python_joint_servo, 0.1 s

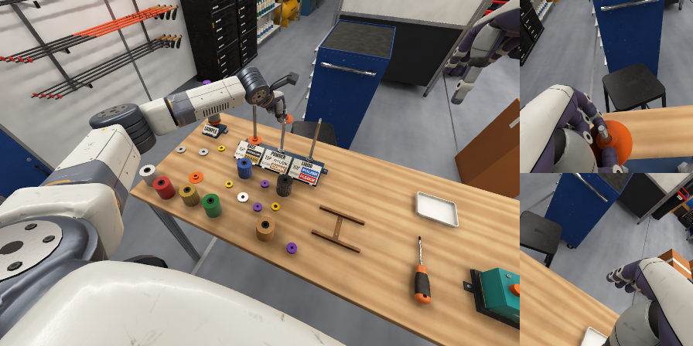R joints 99 32 -66 91 -113 98 -127, 610 -134 456, 0 0 -100, 100 0 0, 96, tips 15 -12 123, 21 106 124, 4 106 125, -13 107 122, -28 104 102. L joints 69 44 -70 83 54 -54 69, 711 213 196, 13 -40 -91, -95 -31 0, 10, tips 18 -29 106, 18 -62 108, 7 -45 64, -10 -43 58, -21 -42 52. Torso joints 819. Base. Head 25 51. Camera 118 33 645, 57 27 -78, 43 -90 0
right.servo_j([1.734, 0.563, -1.158, 1.595, -1.975, 1.710, -2.223])
right.gripper.move(0.096)
right.move_thumb(0.015, -0.012, 0.123)
right.move_index(0.021, 0.106, 0.124)
right.move_middle(0.004, 0.106, 0.125)
right.move_ring(-0.013, 0.107, 0.122)
right.move_little(-0.028, 0.104, 0.102)
left.servo_j([1.209, 0.763, -1.226, 1.451, 0.935, -0.947, 1.204])
left.gripper.move(0.010)
left.move_thumb(0.018, -0.029, 0.106)
left.move_index(0.018, -0.062, 0.108)
left.move_middle(0.007, -0.045, 0.064)
left.move_ring(-0.010, -0.043, 0.058)
left.move_little(-0.021, -0.042, 0.052)
torso.move(0.819)
base.move(0.000, 0.000, 0.000)
head.move(0.441, 0.888)

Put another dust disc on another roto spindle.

right.servo_j([1.734, 0.563, -1.158, 1.596, -1.975, 1.710, -2.222])
left.servo_j([1.129, 0.743, -1.245, 1.406, 0.872, -0.854, 1.223])
left.gripper.move(0.007)
left.move_thumb(0.017, -0.030, 0.105)
left.move_index(0.019, -0.059, 0.106)
left.move_ring(-0.010, -0.043, 0.057)
